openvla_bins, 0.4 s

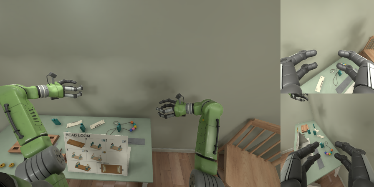R 123 88 637, -81 7 58, 46 -54 71, 41, tips 19 -28 146, 18 28 147, -18 28 147, -18 -28 146. L -360 -36 619, 56 -16 81, 79 40 -47, 49, tips 19 32 132, 18 -33 132, -18 -33 132, -18 32 132. Base. Camera 848, 0 -76 -65

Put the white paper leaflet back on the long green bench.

152 120 131 141 135 139 81 128 128 128 128 128 128 128 128 128 128 128 128 128 128 128 128 128 128 100 128 128 128 128 128 128 128 128 128 128 128 128 128 128 128
